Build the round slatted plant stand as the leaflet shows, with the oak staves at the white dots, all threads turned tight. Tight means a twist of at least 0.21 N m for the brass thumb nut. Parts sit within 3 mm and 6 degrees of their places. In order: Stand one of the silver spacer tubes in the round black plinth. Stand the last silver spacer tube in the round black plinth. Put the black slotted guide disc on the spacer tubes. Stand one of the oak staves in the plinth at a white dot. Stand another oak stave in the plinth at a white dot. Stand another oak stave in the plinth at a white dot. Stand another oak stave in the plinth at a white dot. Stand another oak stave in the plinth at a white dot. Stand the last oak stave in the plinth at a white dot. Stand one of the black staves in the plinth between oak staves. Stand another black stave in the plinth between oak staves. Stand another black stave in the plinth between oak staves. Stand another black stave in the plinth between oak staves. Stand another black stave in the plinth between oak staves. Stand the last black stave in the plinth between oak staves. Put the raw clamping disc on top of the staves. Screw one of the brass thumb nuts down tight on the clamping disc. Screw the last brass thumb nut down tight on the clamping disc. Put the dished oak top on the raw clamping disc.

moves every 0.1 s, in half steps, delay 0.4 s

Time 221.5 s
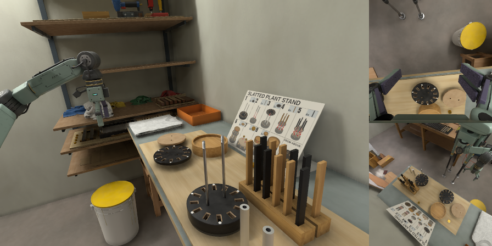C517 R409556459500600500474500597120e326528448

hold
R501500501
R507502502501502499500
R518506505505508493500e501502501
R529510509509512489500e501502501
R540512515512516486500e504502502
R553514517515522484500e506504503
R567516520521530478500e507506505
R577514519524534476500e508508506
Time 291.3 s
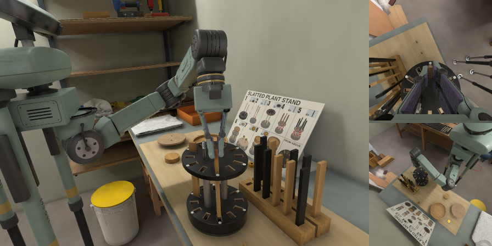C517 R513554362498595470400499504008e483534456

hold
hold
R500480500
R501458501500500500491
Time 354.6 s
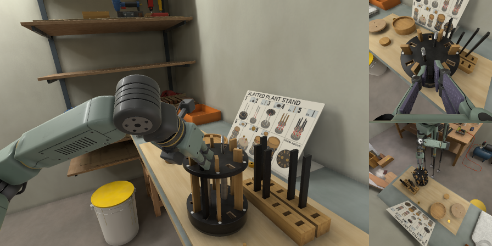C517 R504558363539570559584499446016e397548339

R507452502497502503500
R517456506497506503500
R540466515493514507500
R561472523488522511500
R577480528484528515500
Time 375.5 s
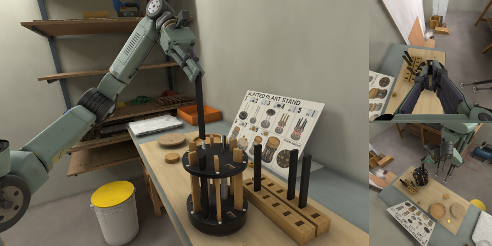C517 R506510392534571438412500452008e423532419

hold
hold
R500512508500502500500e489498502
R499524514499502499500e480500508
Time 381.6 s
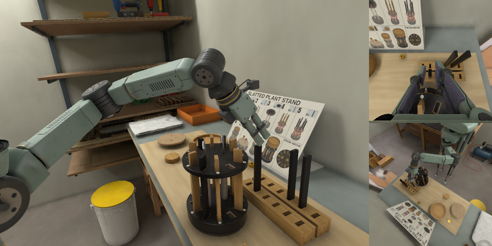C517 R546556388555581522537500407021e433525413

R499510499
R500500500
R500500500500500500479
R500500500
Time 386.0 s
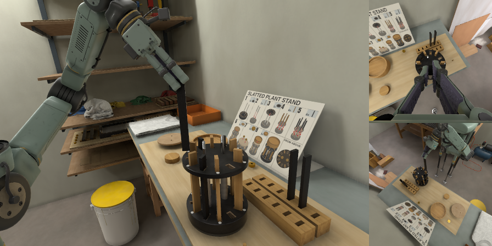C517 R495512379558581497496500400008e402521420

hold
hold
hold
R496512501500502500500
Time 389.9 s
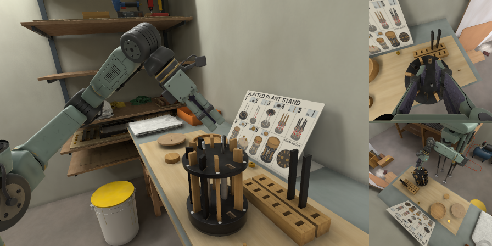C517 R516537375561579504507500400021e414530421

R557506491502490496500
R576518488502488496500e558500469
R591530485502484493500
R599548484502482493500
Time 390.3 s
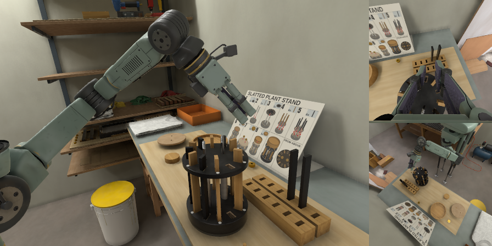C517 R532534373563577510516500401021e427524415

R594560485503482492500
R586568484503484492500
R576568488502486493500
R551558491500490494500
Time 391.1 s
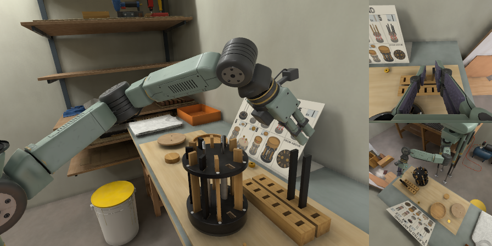C517 R565550367565572525535500406021e452527400

hold
hold
hold
hold
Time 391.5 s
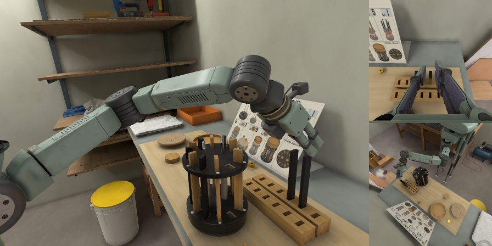C517 R569556367565571527538500407021e455530398

R499518499
R499536499501498499500
R500546500
R501540499500500500500
R500526500
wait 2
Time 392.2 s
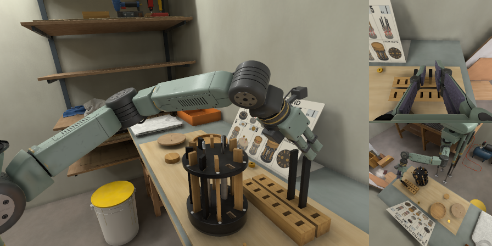C517 R569560367565571527538500408021e455531399

R500498500500500500479
hold
hold
hold
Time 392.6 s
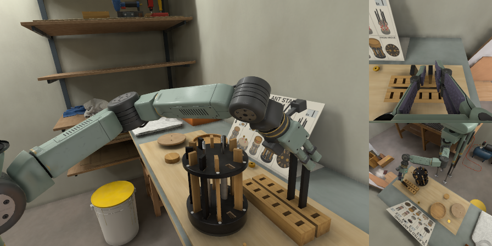C517 R569565366565571527538500408021e455534400

hold
hold
hold
hold
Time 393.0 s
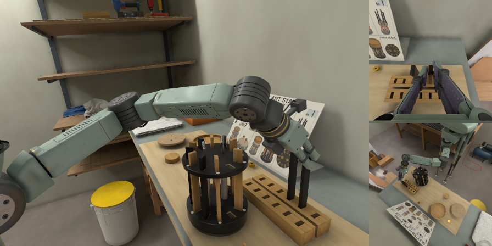C517 R569565366565571527538500408009e455534400

hold
hold
R500476500
R500450500
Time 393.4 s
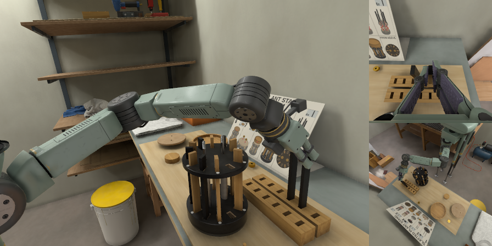C517 R569565366565571527538500408008e455534400

R499418499500502500500
R499398499500506500500
R500388500500520500500
R499390501501534499500
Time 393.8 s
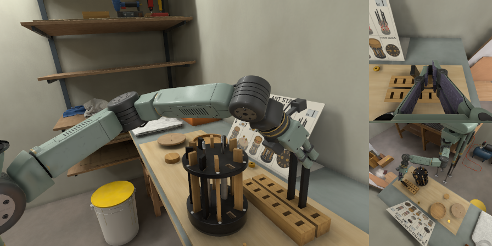C517 R569564367565571527538500408008e455533400

R489408499500540497500
R478430490499540499500
R461444481500542500500
R449450473500548500500
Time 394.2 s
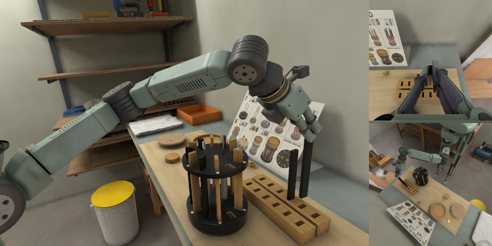C517 R569544366567571523532500405008e454525397

R443452470500550500500
R442452472500552500500
R442456474500552500500
R437462481499552501500
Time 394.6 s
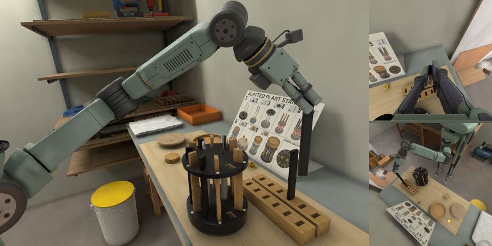C517 R564528364571571503503500400008e448523401

R434468490500552503500
R431476498500552503500
R432486508500552500500
R427494518500552500500e498534515
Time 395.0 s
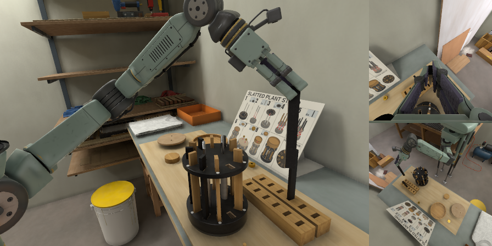C517 R552518359568570477468501405008e444526406

R427500523500550503500
R429502523500546503500
R442502520500538503500
R460502515501526501500
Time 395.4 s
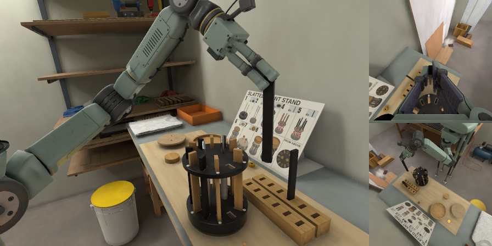C517 R538512358555570454435501424008e442530409

R480504508501516501500
hold
hold
hold
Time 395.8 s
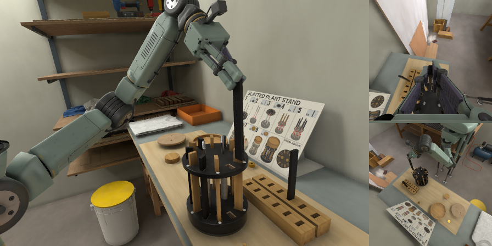C517 R524512363538570439415501448008e441535412

hold
R500500500
hold
hold
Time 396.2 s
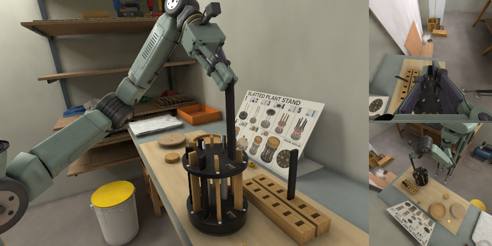C517 R521512363533570437411501454008e441536412

R498510504500500503500
R495522507
R497526506500498503500
R499522501
R500522500
R500526500
R499536501
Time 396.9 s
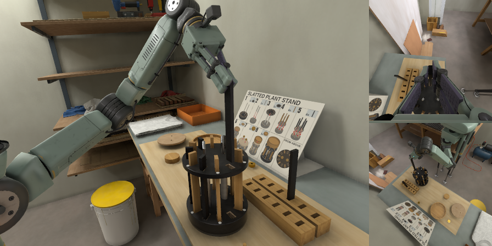C517 R521514364532571437411500454008e441537412

R500548500
R500562500
R500570500
R500572500
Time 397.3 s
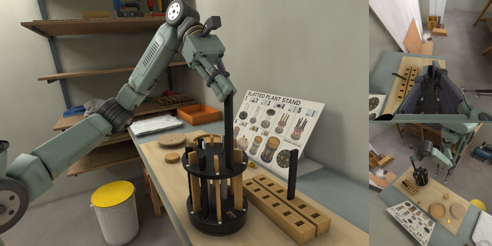C517 R521519364532571438412499453008e439541414

R500572500
R500574500
R500574500
R500566500
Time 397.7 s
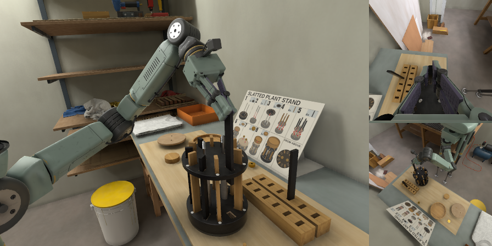C517 R521531364533571438412500453008e437550417

R500558500
R500548500
R500538500500500500510
R499520499500500500509
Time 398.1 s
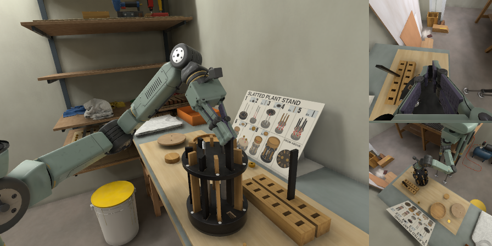C517 R521547364532571438412499453008e434561419

hold
hold
hold
hold
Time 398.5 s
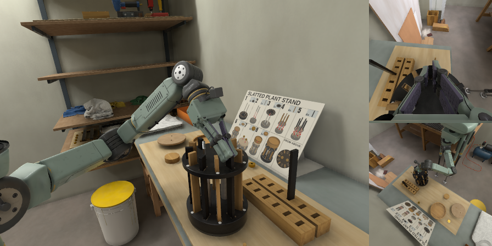C517 R521557364532571437412499453010e431569420

R501480501
R501460501500500500504
R504452502501496501500
R513462502503490503500
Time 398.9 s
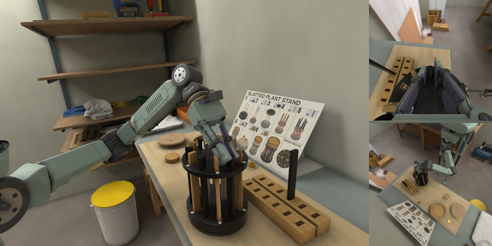C517 R520558364533571438412499453017e431569420

R525480504503480506500
R536494507503468506500
R548500511504458507500
R553500514505452509500e507464496
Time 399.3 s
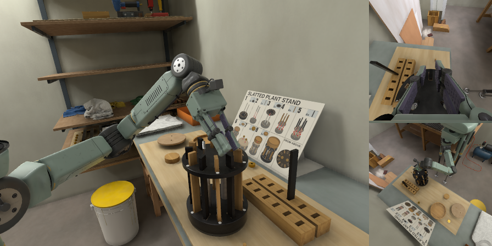C517 R521550365533572439412499452021e432564420

R555502513507450510500e518462490
R556502514507448510500
R556502514507448510500
R554500515508448509500
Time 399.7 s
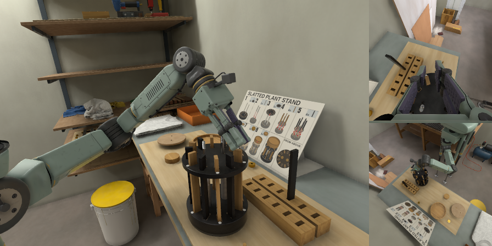C517 R529549366543575449426496432021e434558419

R553502514508448509500
R555502513507448507500
R555506513506448503500
R556510514506446500500
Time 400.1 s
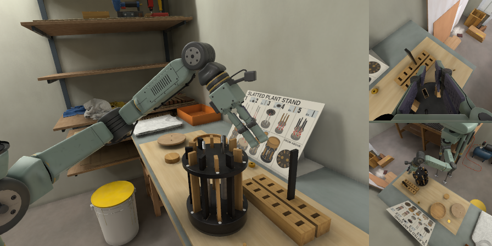C517 R541549369551581471456495410021e438549416

R553512514504446499500
R552514512504448496500
R546516512505452493500
R539516510503458492500
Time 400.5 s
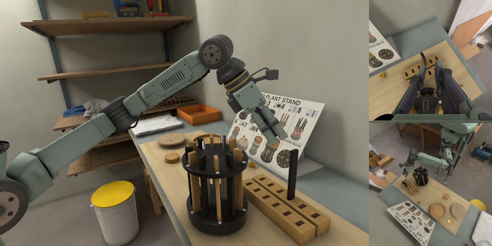C517 R552550372554584494492498400021e444539410

R528520507503470494500
R517524504503484497500
R507518502501492499500
hold
